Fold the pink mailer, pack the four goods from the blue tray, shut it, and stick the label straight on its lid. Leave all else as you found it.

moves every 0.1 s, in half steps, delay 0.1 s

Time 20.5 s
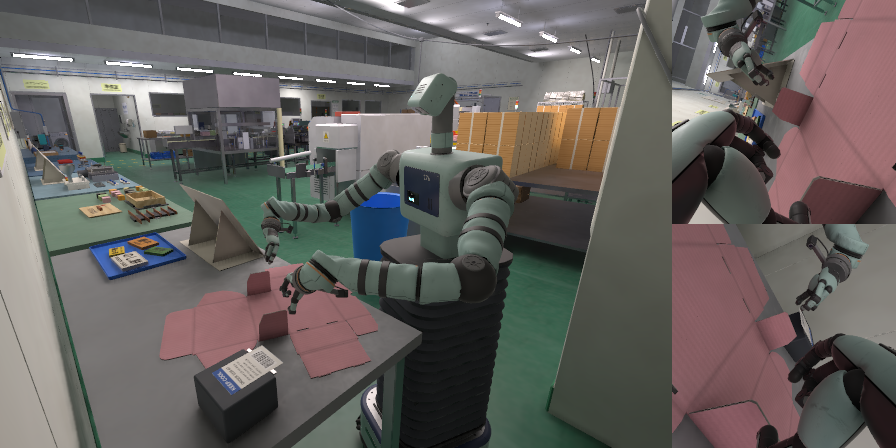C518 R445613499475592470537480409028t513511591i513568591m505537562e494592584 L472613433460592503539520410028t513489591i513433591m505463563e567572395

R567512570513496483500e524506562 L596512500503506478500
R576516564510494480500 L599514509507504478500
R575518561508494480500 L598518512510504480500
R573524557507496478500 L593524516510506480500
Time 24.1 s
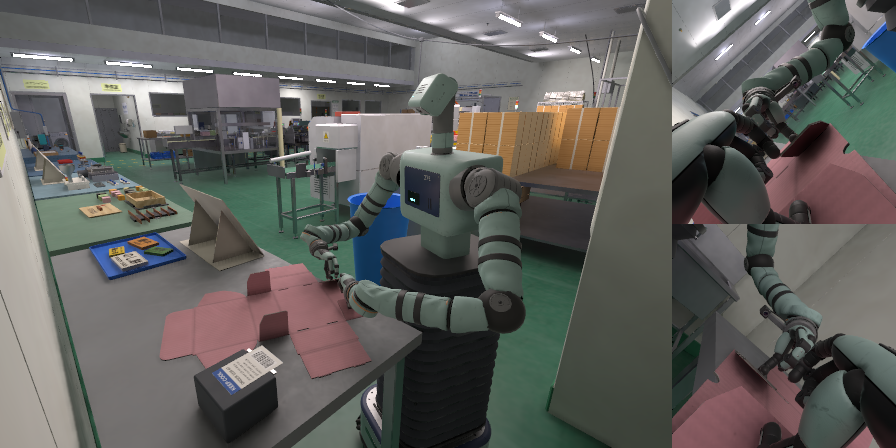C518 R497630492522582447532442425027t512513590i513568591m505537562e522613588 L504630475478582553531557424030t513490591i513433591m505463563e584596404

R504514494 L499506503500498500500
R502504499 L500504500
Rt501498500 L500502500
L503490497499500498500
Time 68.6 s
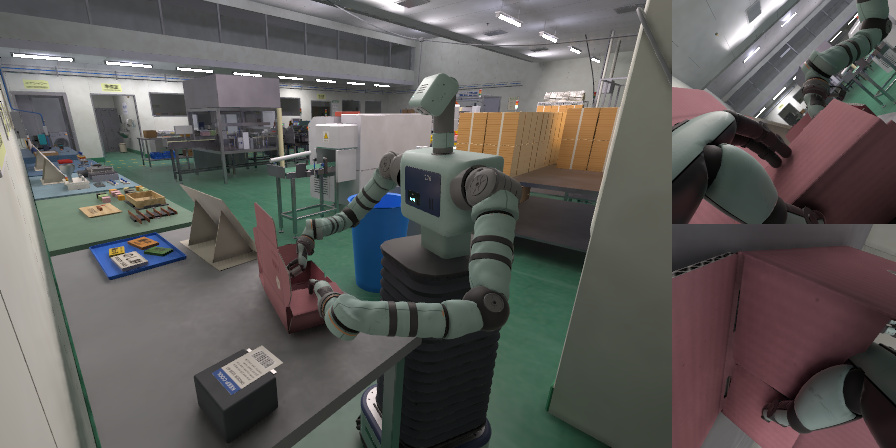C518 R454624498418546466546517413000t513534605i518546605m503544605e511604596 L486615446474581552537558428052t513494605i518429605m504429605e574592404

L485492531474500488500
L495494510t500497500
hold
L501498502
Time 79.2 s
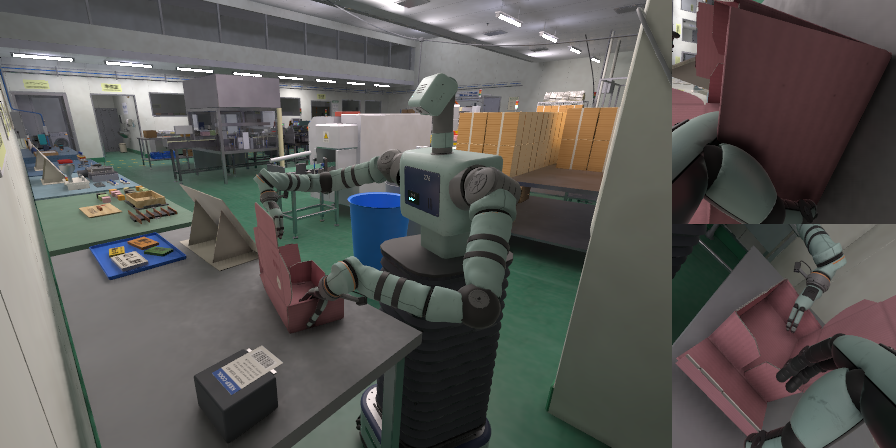C518 R441601535494599488546492411050t513508605i517571606m504571606e487568603 L478631447455586477546500411034t512484605i518437605m503438605e574595407

R483528547488502519500
R495508515
hold
Lt501500500
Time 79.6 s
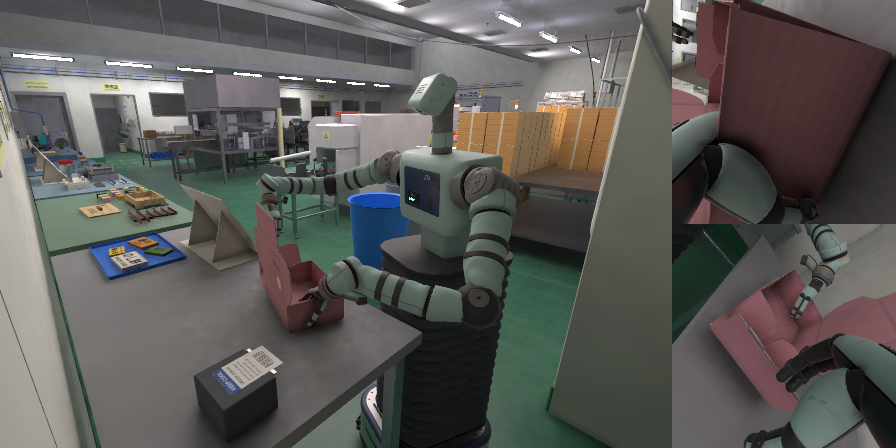C518 R438604541485597482546491412050t513508605i517571606m504571606e491571607 L478631447455586477546500411034t512484605i518437605m503438605e574595407

hold
hold
R512536487489502493500
R524570472479502488500
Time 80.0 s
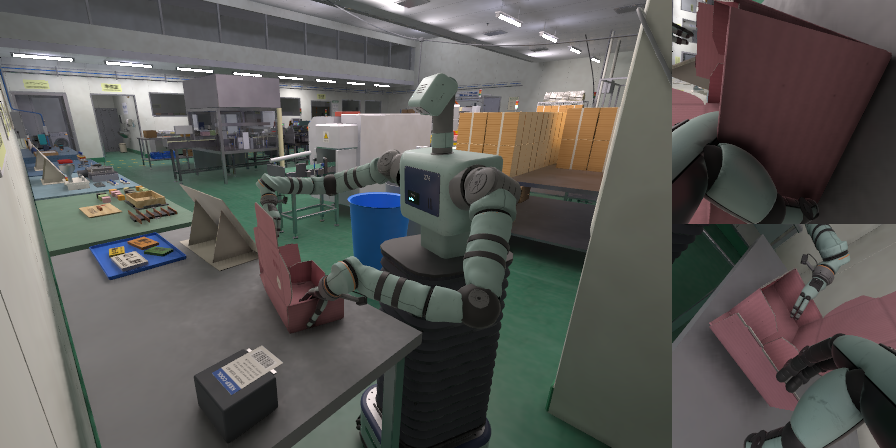C518 R439608539488597479545487412050t513508605i517571606m504571606e492574607 L478631447455586477546500411034t513484605i518437605m503438605e574595407

R526558461471502485500
R526530455464500483500
R527510450464500481500
R526500448464500481500
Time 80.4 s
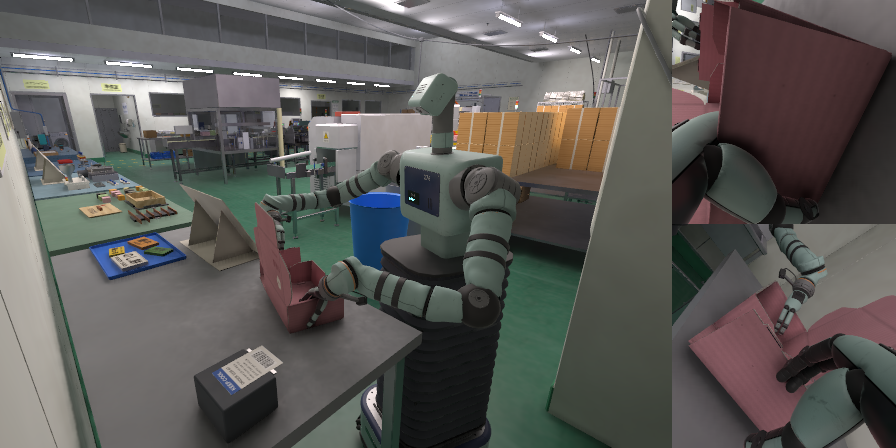C518 R446616527501588453540456420050t513508605i517571606m504570606e496585602 L478631447455586477546500411034t513484605i518437605m503438605e574595407

R527500450464500483500 Lt500500499
R526502453467500484500
R524510453469500484500
R524514453474500486500e520544455
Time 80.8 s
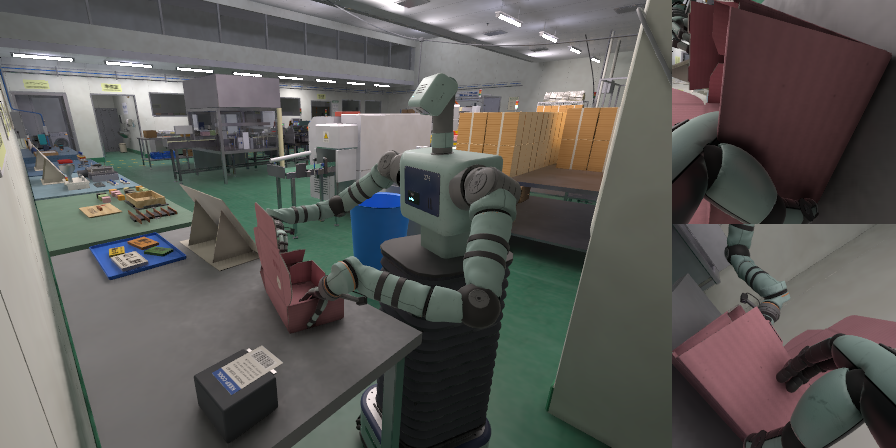C518 R451617518511574434534435432050t513508605i517570606m504571606e499594595 L478631447455586477546500411034t513484604i518437605m503438605e573595407

R522506454485500493500i501501500e519538459
R521494452e511522473
R523484451513500506500e501504491
R525478451529500515500 Lt500500501
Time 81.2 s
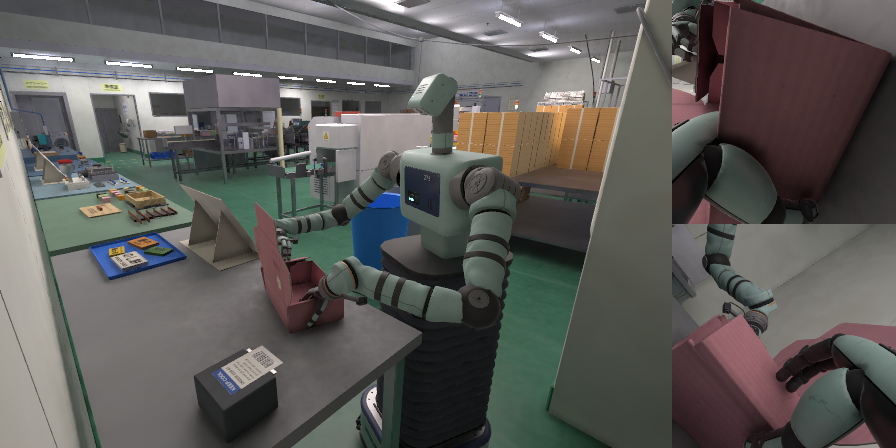C518 R456616507512572432533432434051t513507605i518571606m504571606e502599589 L478631447455586477546500411034t513484604i518437605m503438605e573595407

R527480450539500520500
R525488451539500520500t500502500
R516492469524500513500m500499500 Lt500499500
Rt500506500i499497500m500498499
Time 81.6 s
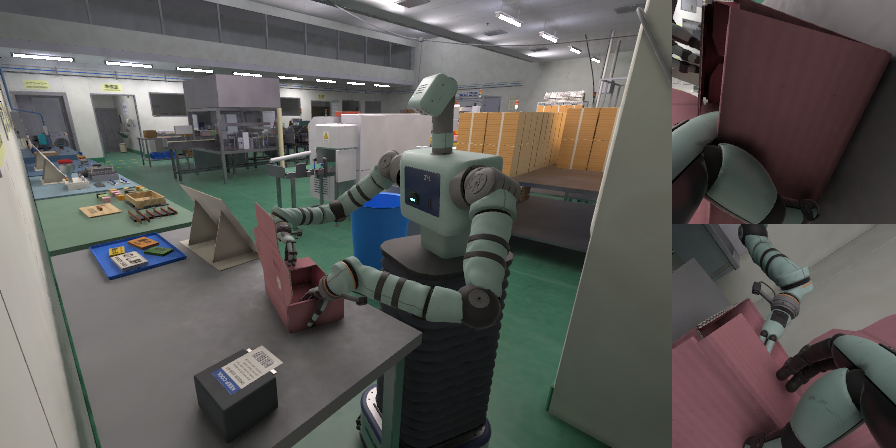C518 R460614498501588453540456420053t513506605i518572606m504570606e497594589 L478631447455586477546500411034t513484605i518437605m503438605e573595407

Rt500511500i499494500m500496499
Rt500508500i499495500m500498500
Rt500507500i500496500m500498500
Rt500506499i500495499m500497500
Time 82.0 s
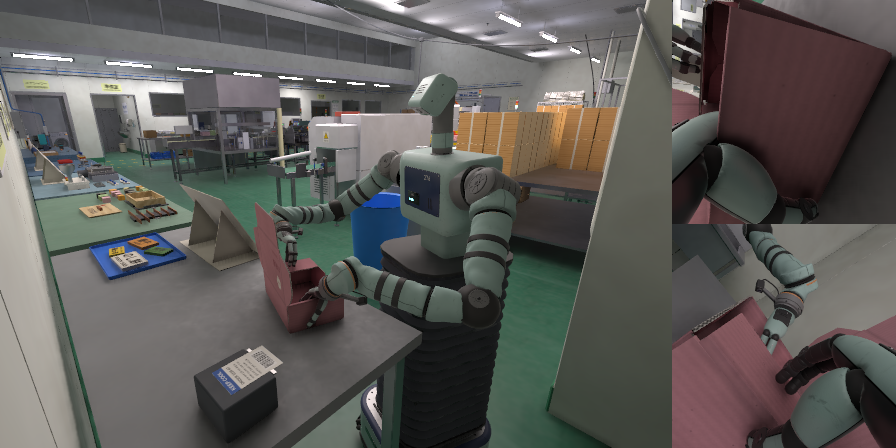C518 R460614498501588452540456420045t513511605i517569606m504568605e497594589 L478631447455586477546500411034t513484605i518437605m503438605e574595407

R499502498501500502500t500504500i500497500
R498518494505502509500
R494536489508504516500t500501500i500499500
R491542486506508523500m500501500 Lt499500500
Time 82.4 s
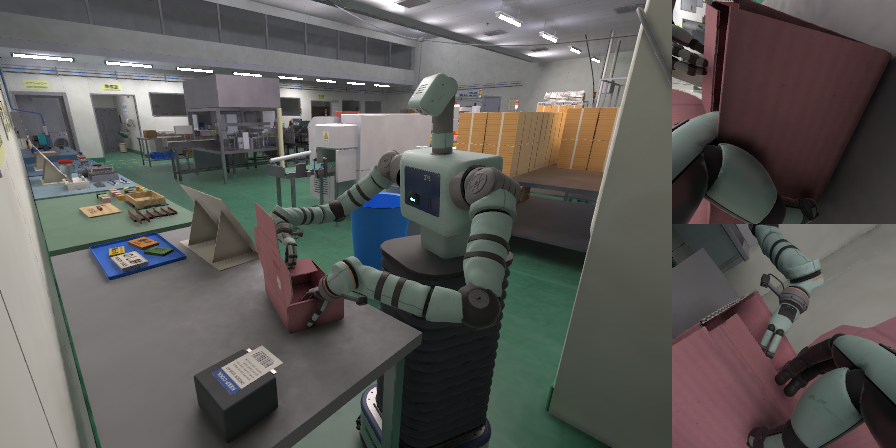C518 R459618498495589455542461418041t512512605i517567605m504565605e498595588 L478631447455586477546500411034t513484605i518437605m503438605e573595407

R488540485504510528500i500501500
R484536484498512535500t501501500
R481532488493512539500t500501500
R487526492495510529500
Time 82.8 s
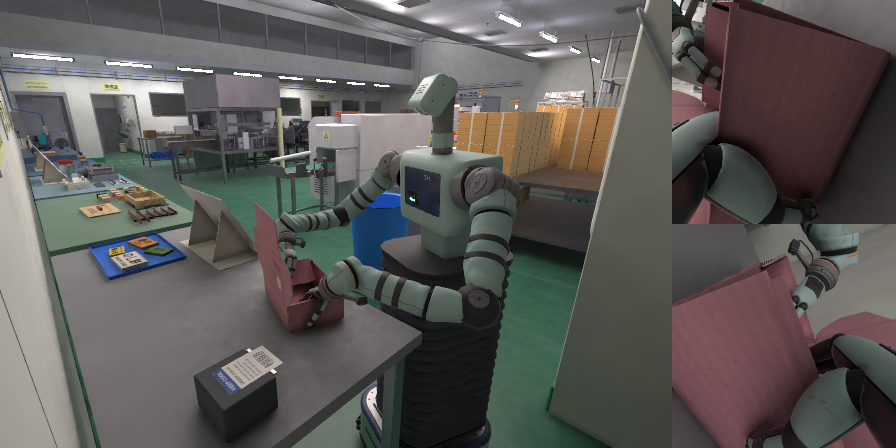C518 R455626495469584455544471415044t513511605i517569605m504566605e504602587 L478631447455586477546500411034t512484605i518437605m503438605e573595407

R494522496501506515500
R497512499502502506500t500501500 Lt501500500
hold
hold
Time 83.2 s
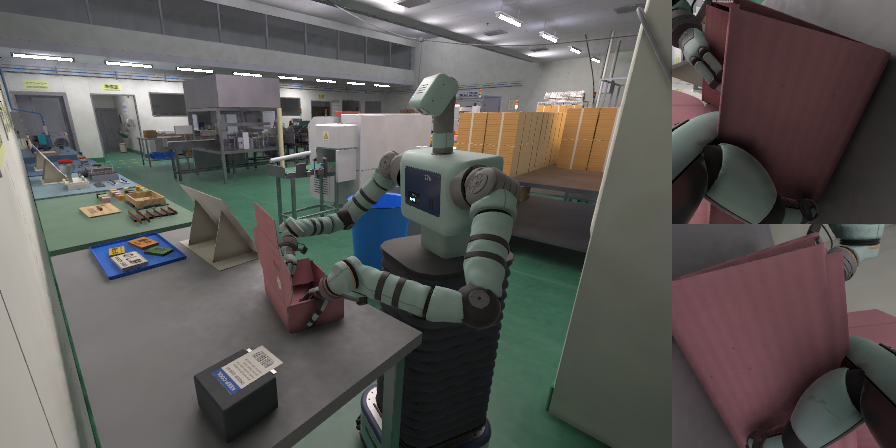C518 R454628495463582457543474414044t512511605i517569605m504566605e505603587 L478631447455586477546500411034t513484605i518437605m503438605e573595407

R498508501501500502500t501504500i500497500m500499500
R497508503503500503500t501515498i500490499m500495499
R496506506503500503500t501515498i500490499
R496506506503500503500t501516497i500488498m500493499
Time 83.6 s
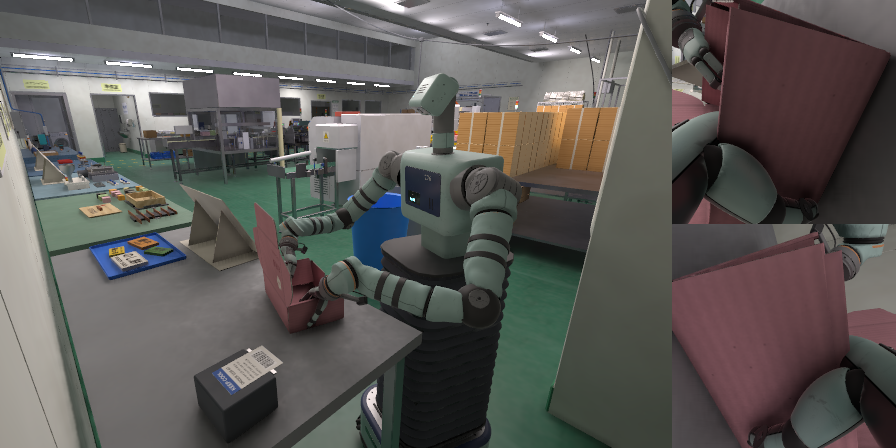C518 R454628495462583459543477413037t513515604i518565605m504563605e505603587 L478631447455586477546500411034t513484605i518437605m503438605e573595407

R494504508502498506500t501517496i500488498m500493499
R493504509502498506500t501518496i500489498m500493499
R493504511503498503500t501519496i500489498m500494499
R494502513501498504500t501519495i499488497m500493498
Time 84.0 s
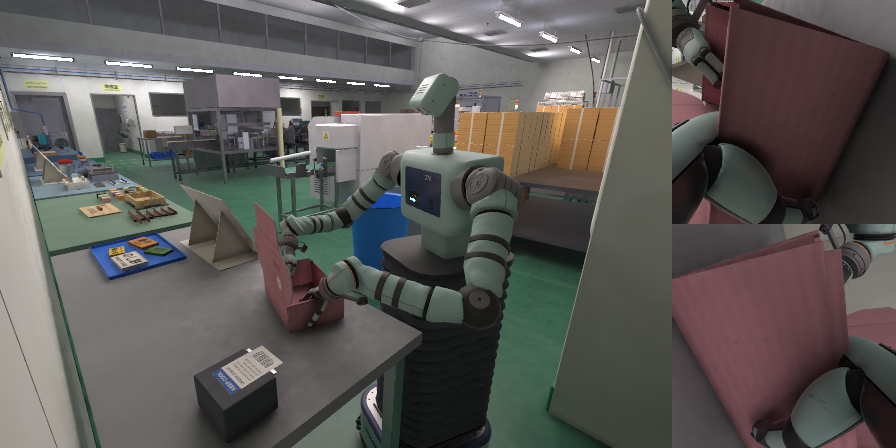C518 R453628496460584464543483411028t513520604i518561605m504560605e503602587 L479631447455586476546500411034t513484605i518437605m503438605e573595407

R492502513501498504500t501519495i499486497m500492498
R492502513t501519494i499484496m500490498
R494500513t501519494i499483496
R493500511496498501500t501520493i499483495m500489497
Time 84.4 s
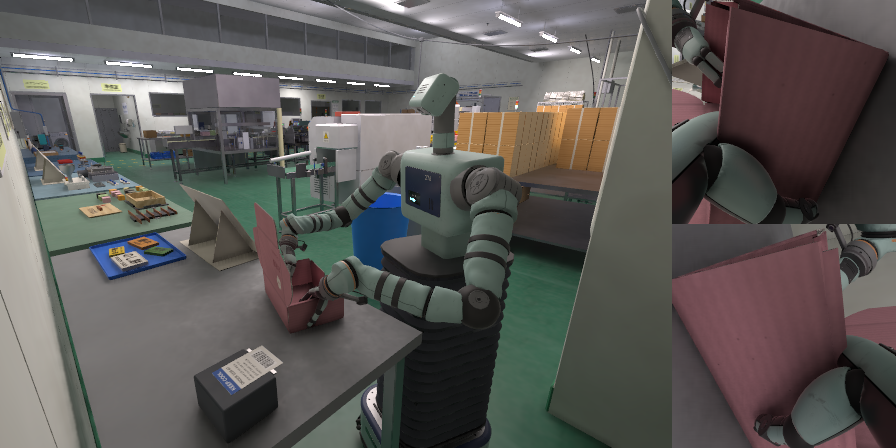C518 R453628497459585466543485411023t514523604i518559605m504558605e503601588 L478631447455586476546500411034t513484605i518437605m503438605e573596407

Rt501522492i499483495m500489496
Rt501523492i499483495m500489496
Rt501524491i500482495m500488496
Rt501526490i500482494m500488496
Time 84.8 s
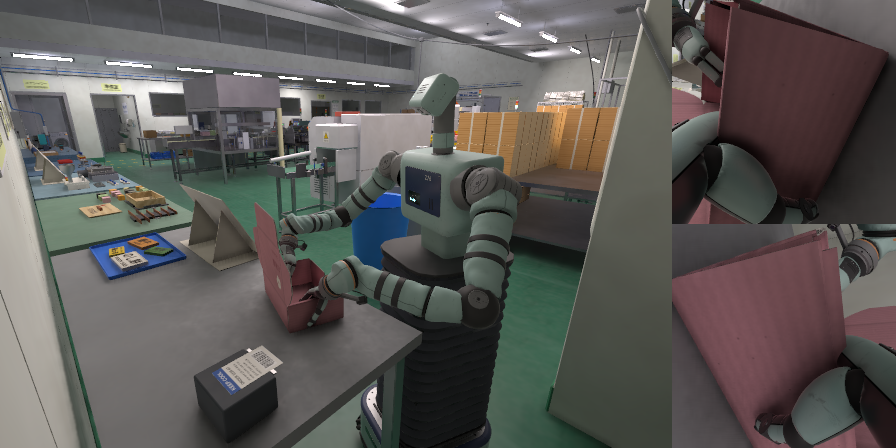C518 R453628497459585467543486411020t514524604i518556605m504556605e503601588 L478631447455586476547499412034t513484605i518437605m503438605e573596407

Rt501527489i499481494m500488496
R496500508t502529488i498481493m500488495
Rt502530487i499481492m500487495
Lt500499500
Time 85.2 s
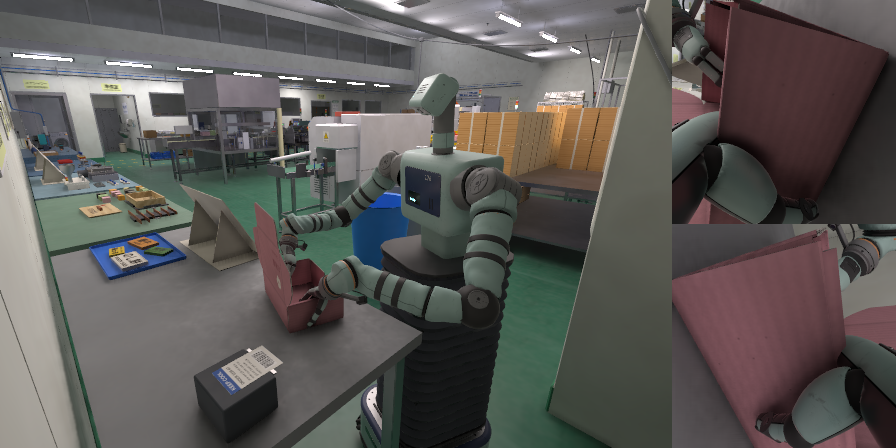C518 R453628497458585467543486411016t513525604i519554605m503554605e503601588 L478631447455586476546499411034t513484605i518437605m503438605e573596407

Rt503531485i499480491m501487494
Rt503532485
Rt503533484
hold
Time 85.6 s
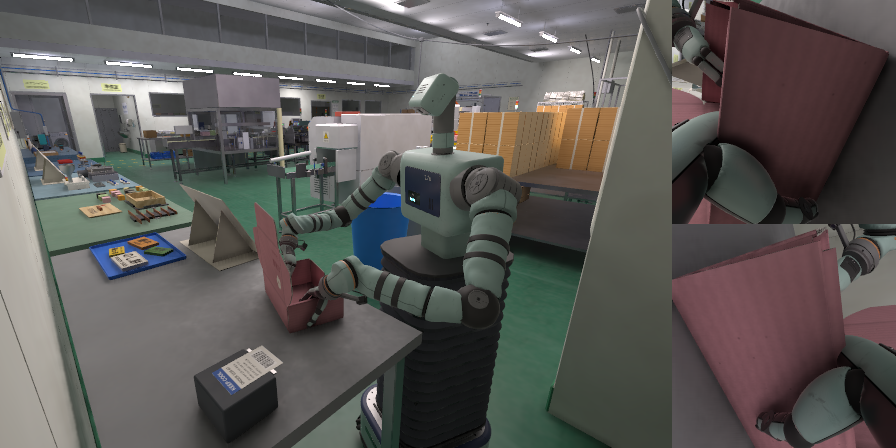C518 R453628497458585467543487411015t513525604i516553604m504553605e503601588 L478631447455586476546499411033t513484605i518437605m503438605e573596407

R496502506497496503500t503534482i500480491m500487493
R496504506502496506500 Lt499500499
R498506505505496507500
R497508503505496507500 Lt499501500
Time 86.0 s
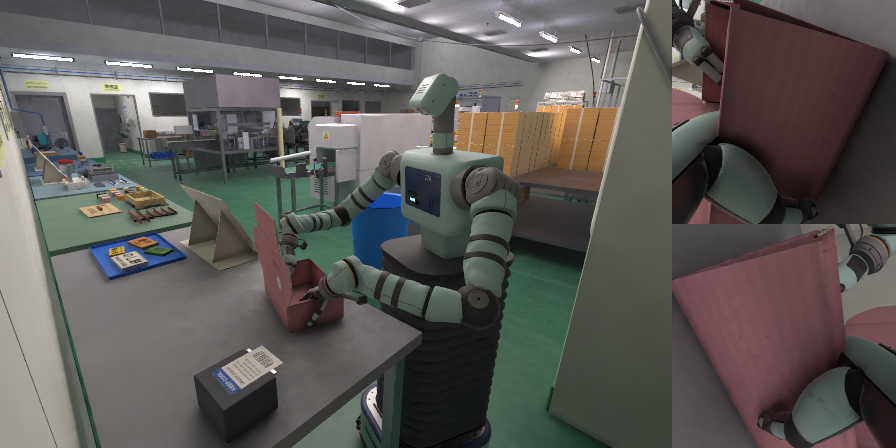C518 R452629498456585472543493410011t513527603i513550603m503551604e502600588 L478631447455586476546499411033t512483604i518437605m503438605e573596407

R498512501505496507500
R498514501505496507500
R500518500502496506500 Lt501500500
R500522500499496504500t505530484m500494497
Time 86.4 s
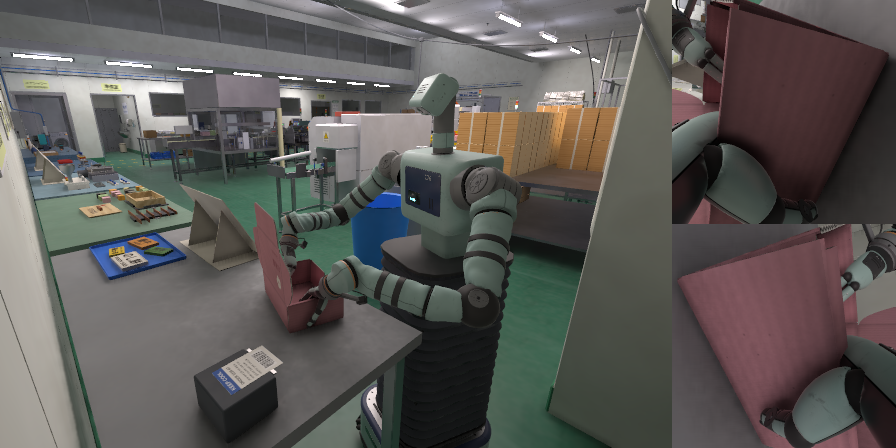C518 R452629498454586478543501410004t512529603i514546602m504547602e500598587 L478631447455586476546499411035t512485604i518437605m503438605e573595407

R500522500
hold
hold
R499522498t505528486i503488495m501496499
R499524498t504525488i503491496m501497499
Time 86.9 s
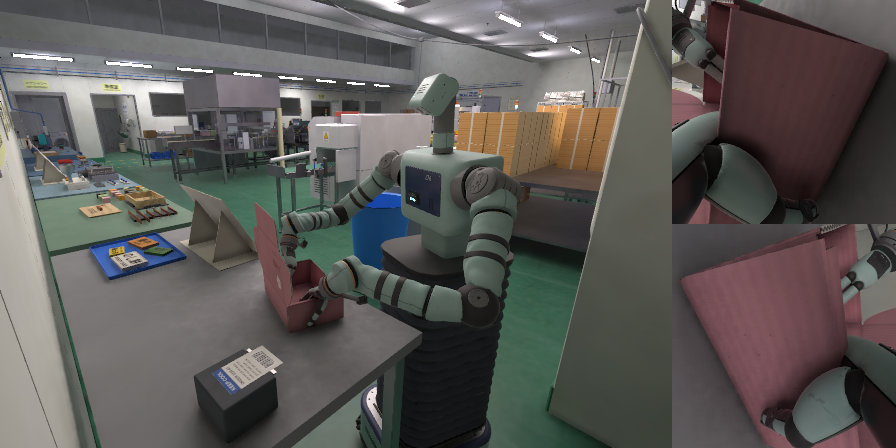C518 R452630498454586479544502410004t512529603i516545602m503546602e500598586 L478631447455586476546499411034t513484604i518437605m503438605e573595407

Rt504522490i501492496m501498499
Rt503521491i498494497m500499499
R500526500t503519492i499495497 Lt500499501
Rt503518493i500495498m500499500
